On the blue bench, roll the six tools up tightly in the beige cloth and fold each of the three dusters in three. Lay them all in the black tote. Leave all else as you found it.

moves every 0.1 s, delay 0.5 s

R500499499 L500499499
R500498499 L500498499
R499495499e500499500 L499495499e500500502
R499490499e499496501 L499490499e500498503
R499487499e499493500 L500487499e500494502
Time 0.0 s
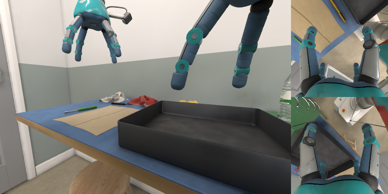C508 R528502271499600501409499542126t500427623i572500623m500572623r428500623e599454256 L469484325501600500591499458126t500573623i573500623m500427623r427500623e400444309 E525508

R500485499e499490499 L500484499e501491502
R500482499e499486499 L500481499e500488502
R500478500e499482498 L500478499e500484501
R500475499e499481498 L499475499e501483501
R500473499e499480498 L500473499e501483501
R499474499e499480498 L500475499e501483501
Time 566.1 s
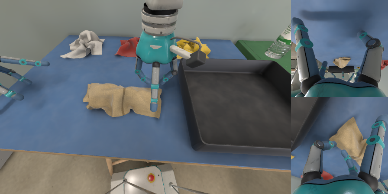C551 R508552305500600500400500507024t500480623i593500611m500517622r404500609e578484308 L412557305546589497442532575110t500562623i593500611m500438623r407500611e364482244 E491552

R501498494500501500500i502500498 L505492497507516504500t500498500m500512500
R501498494500502500500t500499501r499500499 L504492498507517504500t500497500m500512500
R501499494i504500496 L505492498507517504500t500494500m500512500
R501499494500501500500 L508492497507517503500t500492500m500512500
R501499494500501500500 L508492497507517504500t500489500m500512500
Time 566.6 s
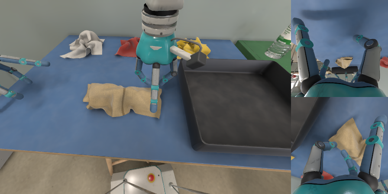C551 R508552304500600500400500508020t500483622i592500612m500515622r404500609e578484308 L413555304542591496452526584083t500549623i593500612m500452623r407500611e364480245 E491552

R500499495500501500500 L508492497508516504500t500488500m500512500
R500499495500502500500 L509493497507516504500t500488500m500511500
R501499494500502500500 L509495496506517504500t500488500m500505500
R501500494500502500500 L509496497505518504500t500488500m500505500
R501500495500502500500 L509497498504518504500t500496499i503500497m500507498r498500498
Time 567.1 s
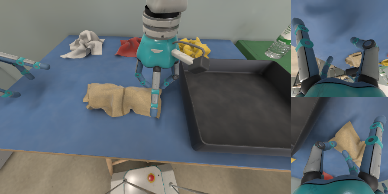C551 R505553304500600500400500509024t500482623i592500612m500518623r405500610e576486311 L414553305534594497479511597057t500540623i593500612m500469623r406500611e362479247 E491552

R501499495500502500500 L510498497503518505500t500497500i504500497m500502500r497500498
R501499495501502500500 L513498496503517505500t500496499m500504499e507497513
R501500494501502500500 L514497496503517505500t500491497i502500499m500510496r500500499
R500500494500502500500 L515497496503518505500t500499500i503500497m500501500r499500499
R500500494500502500500 L515498496503518504500t500501501i502500498m500496501
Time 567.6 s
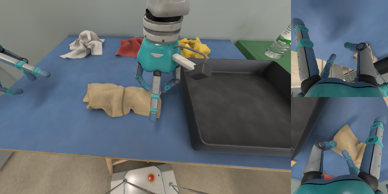C551 R508552299500600500401500514024t500482623i592500612m500518623r405500610e578486307 L421550302525597497513500599029t500523623i593500612m500480623r406500611e365477249 E491552

R501500495500502500500 L514498496503517504500
R501500495500502500500 L514498496503517505500
R501500495500502500500 L514498496503518505500
R501501494500502500500 L513498496503518505500
R500501494 L513499496503518505500
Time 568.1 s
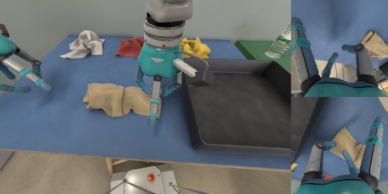C551 R509553296500600500402500518024t500482623i592500612m500518623r405500610e578487307 L428549300515599496546497589021t500519622i595500609m500484622r404500609e369476256 E491552

R500501495 L513499497503517504500
R501501495 L514499497502517504500
R501501495 L516500496502517503500
R501502496 L518501496501517501500
R501502496 L518503496500517500500
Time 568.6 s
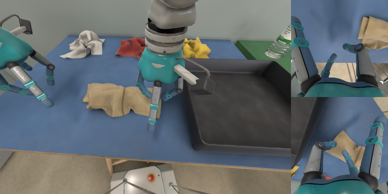C551 R509554293500600500402500521024t500482623i592500612m500518623r405500610e578488306 L435549299504600498573498568026t500520623i596500609m500480623r404500609e374477262 E491552

R500502496 L518504497500517500500
R500502495 L518504497500517500500
R501502495 L519504497500517500500
R501502496 L518504497500517500500
R500501496 L516503497500516500500
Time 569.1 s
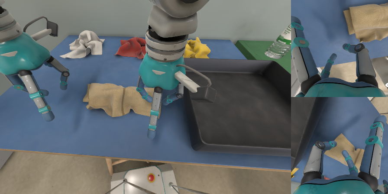C551 R509556291500600500402500521024t500482623i592500612m500518623r405500610e578490306 L445551297500600500593500537026t500520623i596500609m500480623r404500609e381479269 E491552

R500501497 L513503498500513500500
R500501497 L510502498500510500500
L506501498500506499500
L502499499
hold
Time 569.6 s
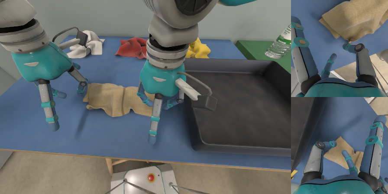C551 R509557289500600500402500521024t500482623i592500612m500518623r405500610e578491305 L454553296499600500600501509026t500520623i596500609m500480623r404500609e388481274 E491552

hold
R501500499500503500500 L501500499500496500500
R501502499500505500500 L502502498500492500500
R501504500500507500500 L503504497500488500500
R501506500500510500500 L504506497501485500500
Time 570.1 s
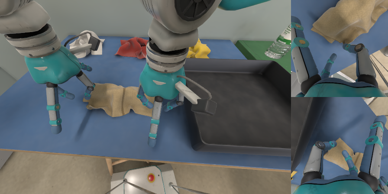C551 R509558289500600500402500521024t500482623i592500612m500518623r405500610e578491305 L457554296500600500600500499026t500520623i596500609m500480623r404500609e390482275 E491552

R500507499500511500500 L504507497501483500500
R500507499500509500500 L504506497500483500500
R501507499500505500500 L503507498500486500500e505505501
R501508499 L503510498500490500500e505505501
R500508500 L502511499500495500500e504508499
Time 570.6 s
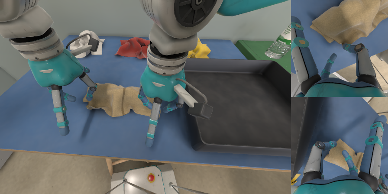C551 R510560289500600500405500532024t500482623i592500612m500518623r405500610e579494304 L458557295500600500599500516026t500520623i596500609m500480623r404500609e391485275 E491552

R500507500 L501510499
R500504499 L501508499
R500502499 L501506499
R500501499
hold
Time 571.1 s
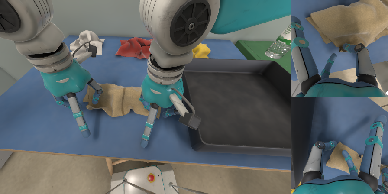C551 R510565289500600500408500540024t500482623i592500612m500518623r405500610e579497303 L460563294500600500592500538026t500520623i596500609m500480623r404500609e393489275 E491552

R500500499500501500500 L500499499
hold
hold
Rm500502501
hold
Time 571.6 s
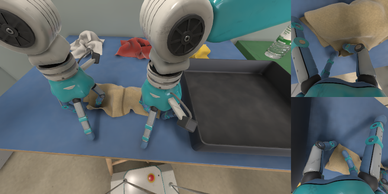C551 R510567289500600500408500540023t500482623i592500612m500518623r405500610e579498302 L460565294500600500593500538026t500520623i596500609m500480623r404500609e394491274 E491552

hold
Rt500499500
Rm500502502
Rt500505500m500497501r499500499 Lt500495500m500504500
Rt500505500m500496501
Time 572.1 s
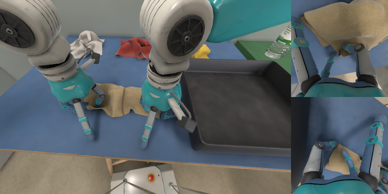C551 R510567289500600500408500540023t500482623i592500612m500518622r405500610e579498302 L460565294500600500593500538026t500520623i596500609m500480623r404500609e394491274 E491552

Rt500505500m500496500 Lt500495500m500504500
R501500500t500505500m500495500 Lt500495500m500504500
Rt500505500m500496500 Lt500495500m500504500
Rt500505500m500496501 Lt500495500m500504500
Rt500505500m500496501 Lt500495500m500505500
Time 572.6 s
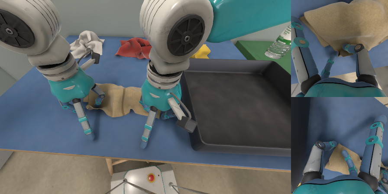C551 R510567289500600500408500540018t500485623i592500612m500516623r405500610e579498302 L460565294500600500593500538021t500516623i596500609m500482623r404500609e394491274 E491552

Rt500505500m500496501 Lt500495500m500505500
R501500499t500505500m500495500 Lt500495500m500505500
Rt500505500m500495501 Lt500495500m500505500
Rt500507499m500499499 Lt500495500m500506500
Rt500506497m500493497 Lt500494499m500507499
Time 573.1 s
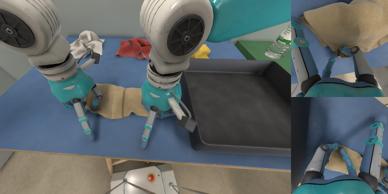C551 R510567289500600500408500540004t500492623i592500612m500509623r405500610e579498302 L460565294500600500593500538008t500509623i596500609m500488623r404500609e394491274 E491552

Rt500513493i502500498m500484491r501500500 Lt500496499m500509501
Rt500517489i499500501m500476485r504500503 Lt500493496m500510495
Ri497500503m500476484r506500504 Lt500486492i496500503m500518489r504500503
Ri496500503m500476484r505500504 Lt500480488i495500504m500525481r505500504
Ri496500503r503500502 Li495500504r505500504
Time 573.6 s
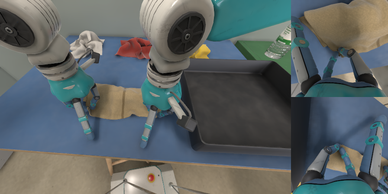C551 R510566289500600500408500540000t500495625i592500612m500508625r405500610e579498302 L460565294500600500593500538001t500505625i596500609m500491625r404500609e394491274 E491552

Ri496500503 Li495500504r505500504
Li495500504r505500504
Rr502500501 Li494500504r506500504
Rr504500502 Li494500504r506500504
Li494500504r506500504
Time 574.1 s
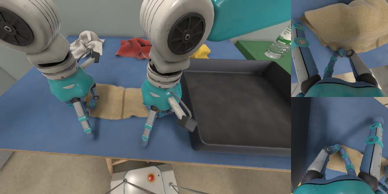C551 R510566289500600500408500540000t500495625i587500616m500507624r415500617e579498302 L460565294500600500593500538000t500503624i591500612m500490626r409500612e394490275 E491552

Rr504500502 Li494500503r506500503
Rr504500502 Li494500503r506500503
Rr504500502 Li495500503
Rr504500502 Li495500502r505500502
Li496500502
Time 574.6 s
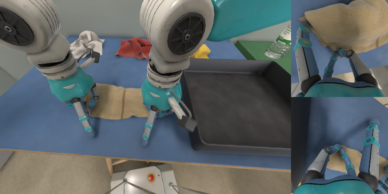C551 R510566289500600500408500540000t500495625i585500618m500507624r419500619e579498302 L460565294500600500593500538000t500503624i583500618m500490626r417500618e394490275 E491552

Rr502500501
hold
Rr501500500
hold
R501500499 L499501499
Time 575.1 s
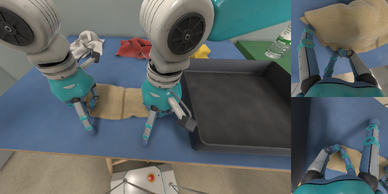C551 R510566289500600500408500540000t500495625i585500618m500507624r423500622e579498302 L460565294500600500593500538000t500503624i576500622m500490626r424500621e394490275 E491552

R501499499 L499499499
R501497499 L498496498
R501494499 L498493497
R501492499 L498491497
R502491499 L497492497
R502492498 L496492497
R501492497 L496493496
R501492498 L496493496
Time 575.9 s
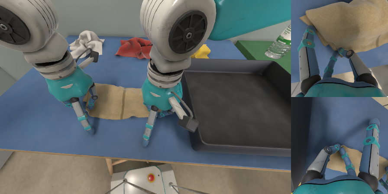C551 R508566291500600500408500539000t500495625i585500618m500507624r425500622e576498306 L457564295500600500592500539000t500503624i575500622m500490626r425500621e391490275 E491552

R501493498 L496494496
R501494498 L496495497
R501495499 L497496498
R501496499 L498497498
L499498499
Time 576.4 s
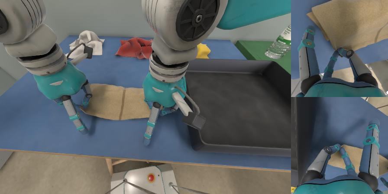C551 R511561288500600500409500540000t500495625i585500618m500507624r424500622e580496303 L457560292500600500593500538000t500503624i575500622m500490626r425500621e390487273 E491552

hold
hold
hold
hold
hold
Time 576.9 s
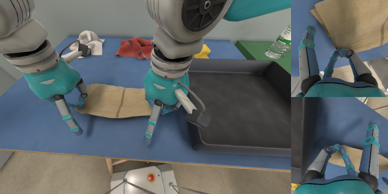C551 R511559287500600500409500540000t500495625i585500618m500507624r424500622e580495304 L456558291500600500593500538000t500503624i575500622m500490626r425500621e389486273 E491552

hold
hold
hold
hold
hold
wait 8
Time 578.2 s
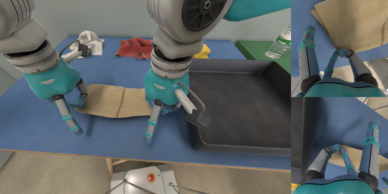C551 R511560287500600500409500540000t500495625i585500618m500507624r424500622e580495304 L456559291500600500593500538000t500503624i575500622m500490626r425500621e389486273 E491552

hold
hold
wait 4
R501500498 L499499498500502500500
R501501497 L498500497500504500500
R501503497 L497502495500506501500
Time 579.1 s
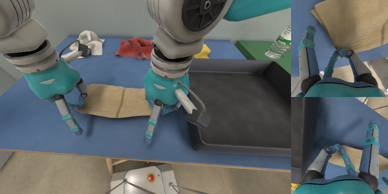C551 R511560287500600500409500540000t500495625i585500618m500507624r424500622e580495304 L456559291500600500593500538000t500503624i575500622m500490626r425500621e389486273 E491552

R500505498 L496504495500507501500
R501506499 L497505497500506500500
R501507500 L498506498500504500500
R501506500 L498507499500503500500
R501505499 L498506500500502500500
R501504499 L499504500500502500500
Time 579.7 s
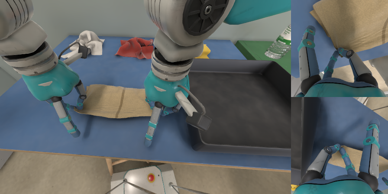C551 R511561286500600500409500540000t500495625i585500618m500507624r424500622e580496303 L455560290500600500595500530000t500503624i575500622m500490626r425500621e388486272 E491552

R501503500 L499503499
hold
hold
hold
hold
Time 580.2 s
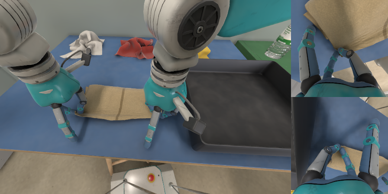C551 R511565287500600500408500540000t500495625i585500618m500508624r424500622e580498302 L454563290500600500597500524000t500503624i575500622m500490626r425500621e388488272 E491552

hold
Rt500515490i501500499m500479486r498500499 Lt500485490i502500499m500524484r498500500
Rt500504495i504500497m500491493r491500495 Lt500497495i510500495m500511491r490500495
Rt500491498i507500495m500506498r486500492 Lt500511498i512500494m500496496r488500493
Rt500487499i508500494m500511499r484500490 Lt500515499i514500491m500490498r486500491
Rt500486500m500513500r486500491 Lt500516500i510500493m500486500r487500491
Rt500492500m500509501 Lt500509500m500490501r490500493
Rt500498500i503500497 Lt500503500i505500496
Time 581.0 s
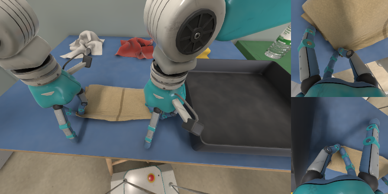C551 R511565287500600500408500540000t500494625i584500618m500508624r424500621e580498302 L454564290500600500597500524000t500504624i576500622m500490626r423500621e388488271 E491552

Lt500499500
Ri504500497r498500498 Li503500497
Rr498500498 Li503500497
Ri503500497 Li503500497
Ri503500497
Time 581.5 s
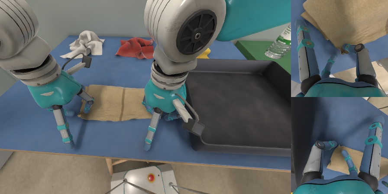C551 R511565287500600500409500540025t500480623i590500614m500519623r405500610e580498302 L454564290500600500597500524027t500521623i592500613m500480623r404500609e388488271 E491552

Ri503500497 Li503500497
Ri506500494 Li503500497m500501500
hold
hold
R500494499t500491500i503500497m500509500 L499494499500499500500t500509500i505500495m500491500
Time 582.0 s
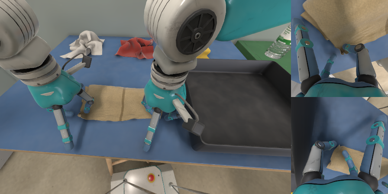C551 R511565287500600500408500540025t500481623i591500613m500519623r405500610e580498302 L454564290500600500597500524026t500520623i593500612m500480623r405500609e388488271 E491552

R500489498t500483500i503500497m500517500 L496489498500498500500t500518500m500482500
R499483498t500476500m500524500e498490505 L491484498500497500500t500524500m500475500
R497479498500499500500t500478500m500523500 L487482498500495500500t500527500i503500497m500472500
R495480499500494500500 L484485499500489500500t500526500i503500497m500472500
R494484500500489500500 L483489501500484500500
R493487502500485500500 L481491502500483500500
R492488503500483500500 L478491502500483501500
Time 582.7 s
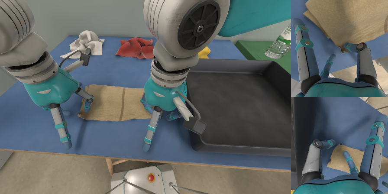C551 R509562289500600500408500539054t500466623i593500612m500533623r405500610e577496307 L450561291500600500596500528056t500536623i593500611m500466623r405500609e383486271 E491552

R491488504500482500500 L477490503500483500500
R489488505500482500500 L477491504500483500500
R488489506500483500500 L478493504499483499500
R488490506500483500500 L479494505499483498500
R489492505500482500500 L482496505498482497500
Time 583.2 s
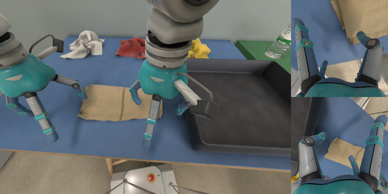C551 R508554287500600500403500523083t500452623i593500612m500548623r405500610e576489306 L443554290500600500587500549108t500561623i593500612m500439624r405500609e377481265 E491552

R491494505500482500500 L485497505497482495500
R492496505500483500500 L485498506497482494500
R491497505500483500500 L485499506497482494500
R490497505500482500500 L485500507497482494500
R489496507500482501500 L486500507497482494500
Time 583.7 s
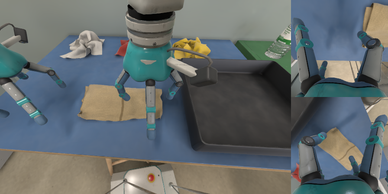C551 R502548291500600500401500489083t500452623i593500612m500548623r405500610e570484308 L431551293502600499566499575109t500561623i593500612m500439623r405500609e370477257 E491552

R489497507500483501500 L486500507497482494500
R489497506500483500500 L486500506497482494500e494497490
R490497506500482500500 L488500505497482494500e494497490
R491497506500482500500 L490500504497482494500e495498491
R492498505500482500500 L492501504496482494500
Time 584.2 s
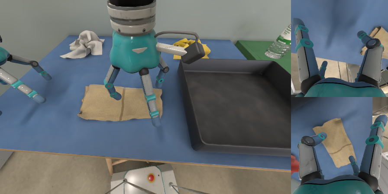C551 R496547294500600500410500456083t500452623i593500612m500548623r405500610e565480309 L423551296515599496536498593109t500561623i593500612m500439623r405500609e365477250 E491552

R492499505500482501500 L493501504495483495500
R491499505500483501500 L493502504494483495500
R491500506500483500500 L494503505493482496500
R492501507500482500500e489496499 L495505505493483496500
R492501506500482500500 L496505504493483496500
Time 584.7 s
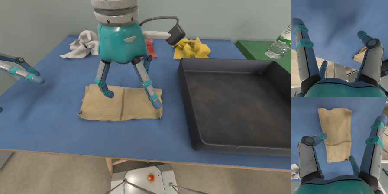C551 R490546299500600500432500426083t500452623i593500612m500548623r405500610e560478309 L416551300529596497499503600109t500561623i593500612m500439623r405500609e363476245 E491552

R492501506501483501500 L497505503492483496500
R493501505500483501500 L498504503493483496500
R494501504500484500500 L498503503494484496500
R495501504500486500500 L498503503494486497500
R497500503500489500500 L499502502495489498500
